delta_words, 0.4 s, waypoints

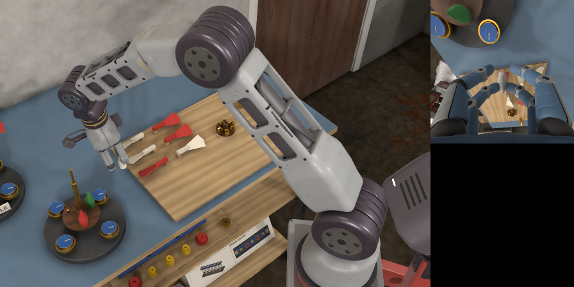R -248 979 870, 14 99 8, -50 0 86, 26, tips 18 -21 147, 18 21 146, -18 12 144, -18 -11 144. Camera 1906, 0 73 69, 100 0 0

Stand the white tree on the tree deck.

R left 100 up 10 near 40 cw 5 tipleft 1 open 1t500500500i500500500m500486494r500514493
